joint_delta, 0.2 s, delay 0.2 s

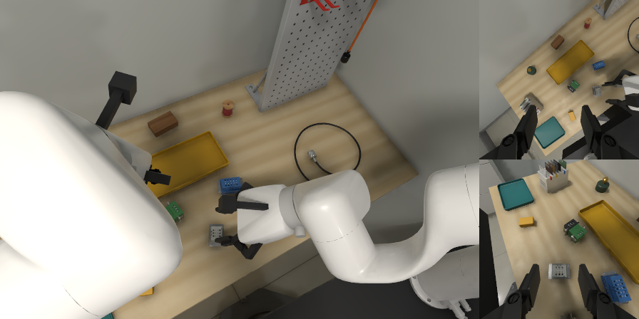R joints 67 8 -8 133 129 7 -133, 353 88 112, 29 63 -72, 91 -41 0, 56. L joints -21 -40 25 136 27 60 -44, 439 234 337, 38 -14 -91, -57 -81 -12, 63. Camera 208 206 764, 37 -28 -89, -43 -90 11

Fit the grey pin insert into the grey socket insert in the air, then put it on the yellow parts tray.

R510552477478568532431500
